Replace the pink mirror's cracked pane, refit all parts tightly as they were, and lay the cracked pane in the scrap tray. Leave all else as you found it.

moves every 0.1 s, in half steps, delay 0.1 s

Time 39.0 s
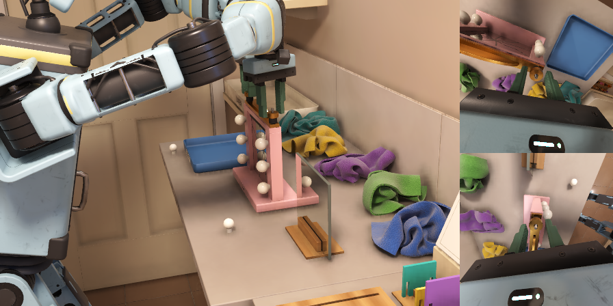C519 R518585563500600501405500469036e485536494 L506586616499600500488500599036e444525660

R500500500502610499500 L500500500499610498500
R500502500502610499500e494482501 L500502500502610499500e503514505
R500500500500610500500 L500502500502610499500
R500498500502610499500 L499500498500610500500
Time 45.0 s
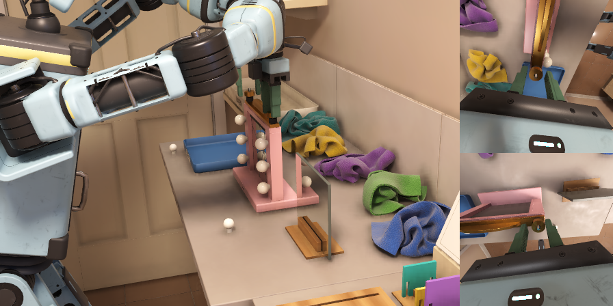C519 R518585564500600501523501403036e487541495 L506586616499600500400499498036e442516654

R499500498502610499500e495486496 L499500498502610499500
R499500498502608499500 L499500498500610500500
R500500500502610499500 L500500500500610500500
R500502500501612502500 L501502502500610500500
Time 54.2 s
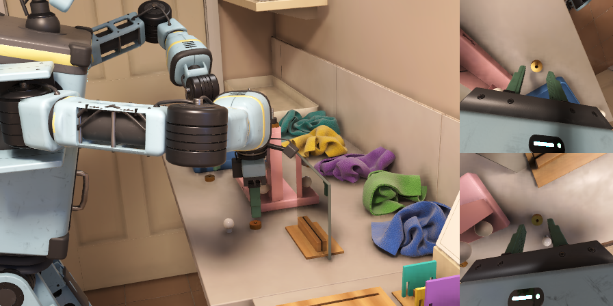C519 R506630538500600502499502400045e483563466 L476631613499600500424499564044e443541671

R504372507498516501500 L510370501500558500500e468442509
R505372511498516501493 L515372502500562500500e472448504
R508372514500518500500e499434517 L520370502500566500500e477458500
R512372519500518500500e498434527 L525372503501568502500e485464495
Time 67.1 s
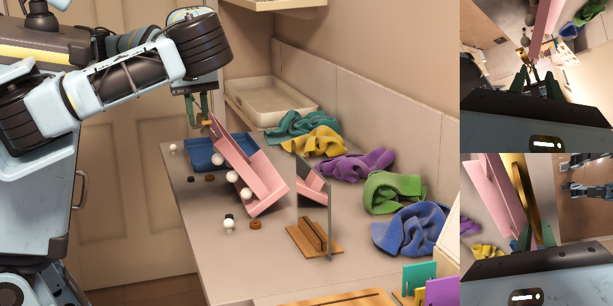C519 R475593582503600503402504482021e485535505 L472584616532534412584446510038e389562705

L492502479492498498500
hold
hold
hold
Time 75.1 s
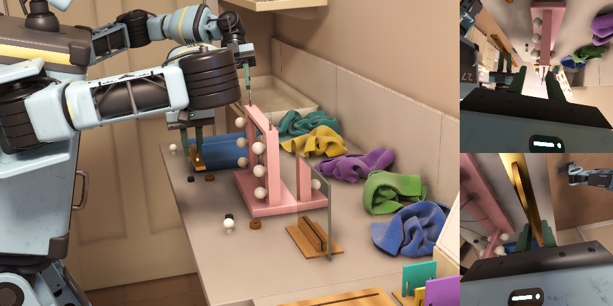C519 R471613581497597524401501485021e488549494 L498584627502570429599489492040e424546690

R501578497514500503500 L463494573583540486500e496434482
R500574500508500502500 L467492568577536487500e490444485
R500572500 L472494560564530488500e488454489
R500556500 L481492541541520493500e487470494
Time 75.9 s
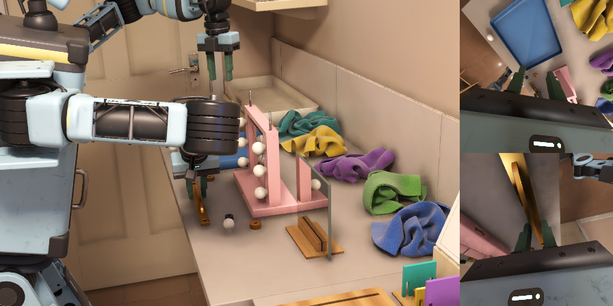C519 R471641580494594535401500486021e488569489 L488583648500600500586500450043e421528686

hold
hold
hold
hold
R500510500498500501516
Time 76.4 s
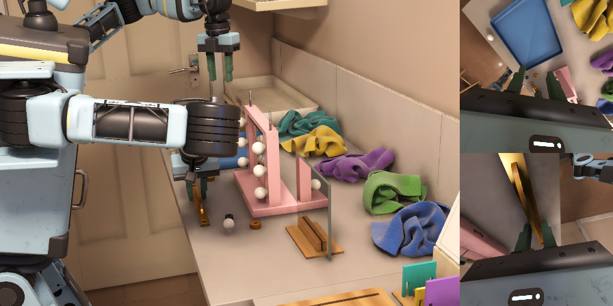C519 R471641580495593535401500485021e488569489 L488583648500600500586500449043e421528686

hold
hold
hold
hold
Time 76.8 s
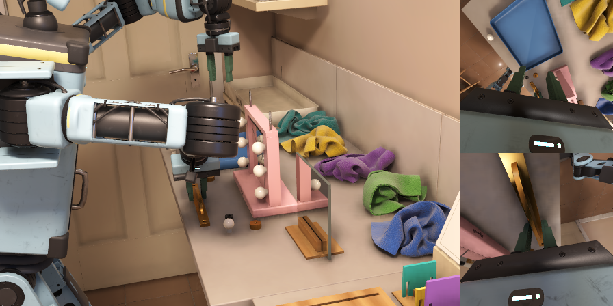C519 R470642580494594534401499485031e488569489 L488583648500600500586500449043e421528686

hold
hold
hold
R500486500
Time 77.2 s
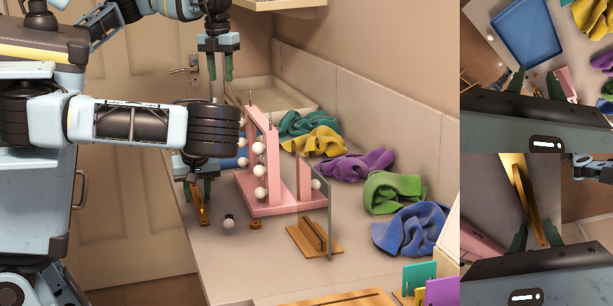C519 R471642580494594534401499485037e488569489 L488583648500600500586500449043e421528686

R500452500
R503416501499502498500
R507396500492502498500e505428504
R514388500487500499503e502420515
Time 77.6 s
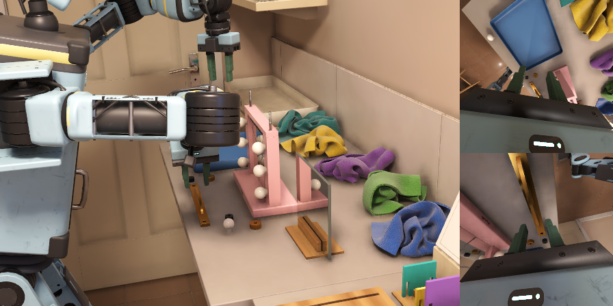C519 R471629580495594533401500486037e488563488 L488582648500600500586500449043e421528686

R524386504485500498500e497424518
R534388505485500498504e493428523
R539392506485498498500e491432527
R546394509483500499500
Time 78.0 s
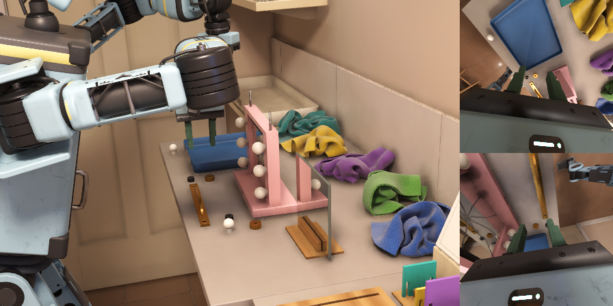C519 R478601581496598521401499485042e487543493 L488583648500600500586500449043e421529686

R550392511483500499500
R560402512485500498500
R574416517485500498500
R588440523485500498500
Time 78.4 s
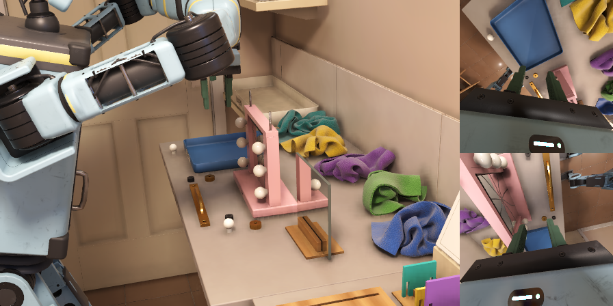C519 R489581583497599511401498485042e485534500 L488582648500600500586500449043e421529686

R595470528486500497500
R587496526491500496500
R564510519493500497500
R537514510
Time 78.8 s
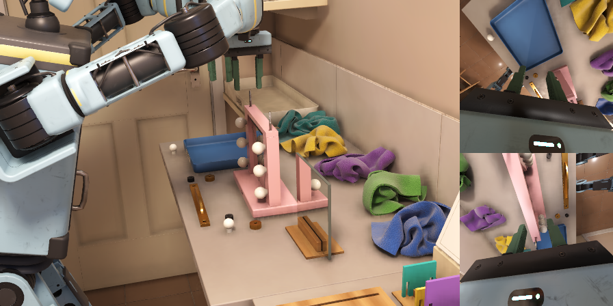C519 R508575588497600502401498485042e482532515 L488583648500600500586500449043e421529686

R517510504
hold
hold
hold
R500524500
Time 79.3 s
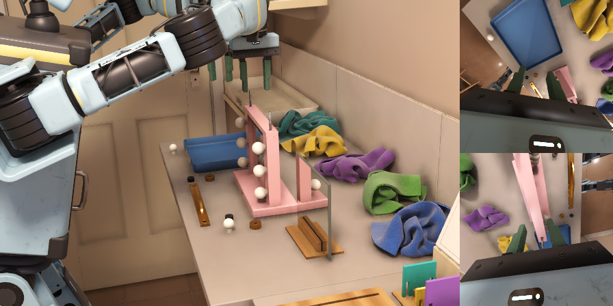C519 R511577589498600501401498485042e482533519 L488583648500600500586500449043e421529686

R499548503
R499562503
R499564503
R499554503500498500500
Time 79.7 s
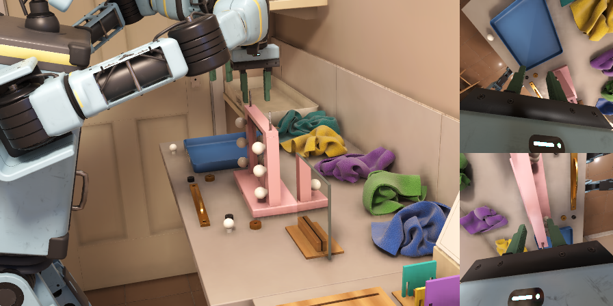C519 R511587590498600501401498485042e484539518 L488583648500600500586500449043e421529686

R499540503
R498522501
hold
hold
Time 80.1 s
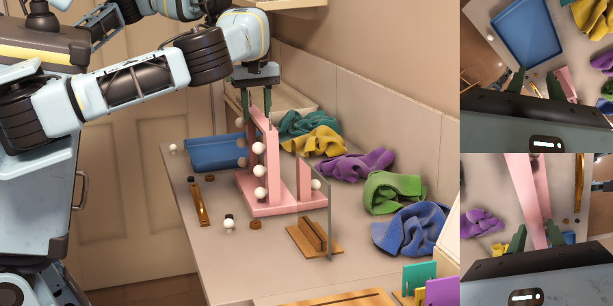C519 R511595590498600501401498484042e485542518 L488583648500600500586500449043e421529686

R500500500500500500460
R500500500500500500460
R500500500500500500465
hold
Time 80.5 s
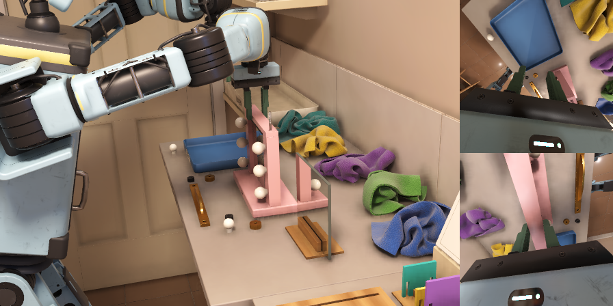C519 R511595590498600501401498484027e485542518 L488583648500600500586500449043e421529686

R500496500
R500480500
R500462500
R500452500
R500448500e489468505
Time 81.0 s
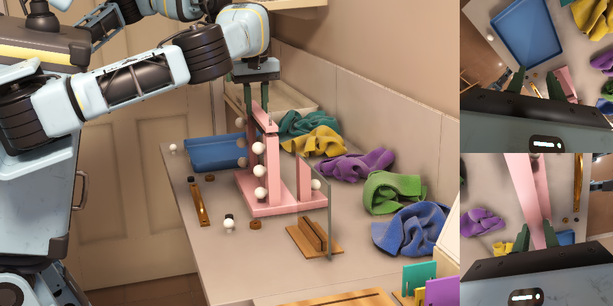C519 R511589590498600501401498484027e484539518 L488583648500600500586500449043e421529686

R499450498
R499456498
R500474500
R502490499
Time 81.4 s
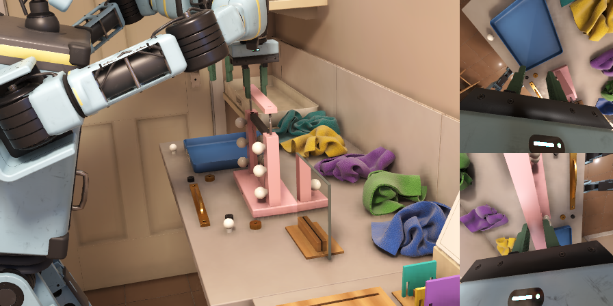C519 R511580590498600501401498484027e482534519 L488583648500600500586500449043e421529686

hold
hold
hold
R497486488
R493474469
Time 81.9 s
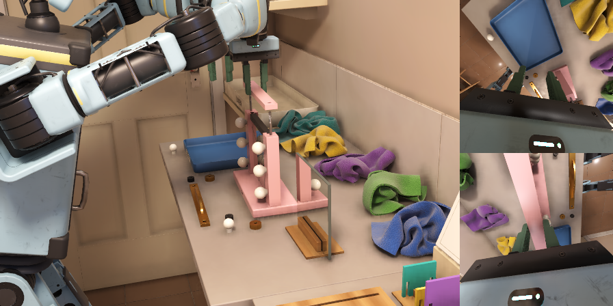C519 R511579589498600501401498484027e482533518 L488583648500600500586500449043e421529686

R485480434500496500500
R477500403500490500500
R474518387501484502500
R470534384499482503500
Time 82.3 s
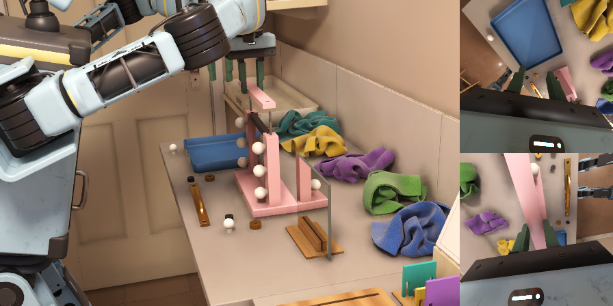C519 R508576576499600501402499481027e484531504 L488583648500600500586500449043e421529686

R469552387498480501500
R469562394498480501500
R470568396499480503500e480536392
R470568396499480503500e472536395
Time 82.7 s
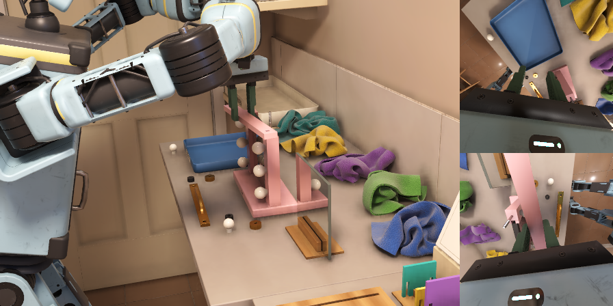C519 R501586552499600502406500467027e483538478 L488583648500600500586500449043e421529686

R471568398500480500500e464540397
R471572398500480500500e458544406
R474574405500480500500
R476586416498480501500
